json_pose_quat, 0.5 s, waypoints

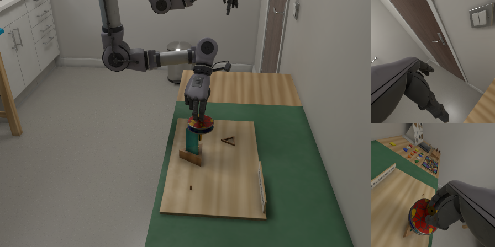R 329 -392 202, 0 0 -100, -37 -93 0, 22, tips 15 28 124, 22 65 125, 5 65 125, -12 43 56, -28 40 50. L 584 422 336, 7 2 -100, -48 -87 -5, 96, tips 15 12 123, 26 -105 124, 5 -106 125, -16 -106 122, -40 -102 103. Base. Camera 177 -1472 862, 8 84 -54, 100 -9 0
{"right": {"position": [0.329, -0.392, 0.202], "rotation": [0.001, 0.982, -0.189, -0.002], "gripper": 0.022, "thumb": [0.015, 0.028, 0.124], "index": [0.022, 0.065, 0.125], "middle": [0.005, 0.065, 0.125], "ring": [-0.012, 0.043, 0.056], "little": [-0.028, 0.040, 0.050]}, "left": {"position": [0.584, 0.422, 0.336], "rotation": [0.018, -0.967, 0.250, -0.031], "gripper": 0.096, "thumb": [0.015, 0.012, 0.123], "index": [0.026, -0.105, 0.124], "middle": [0.005, -0.106, 0.125], "ring": [-0.016, -0.106, 0.122], "little": [-0.040, -0.102, 0.103]}, "base": [0.000, 0.000, 0.000]}

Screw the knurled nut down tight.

{"right": {"position": [0.328, -0.391, 0.202], "rotation": [-0.003, 0.956, 0.292, 0.001], "gripper": 0.031, "thumb": [0.015, 0.024, 0.124], "index": [0.022, 0.070, 0.125], "middle": [0.005, 0.070, 0.125], "ring": [-0.012, 0.042, 0.061], "little": [-0.027, 0.038, 0.057]}}
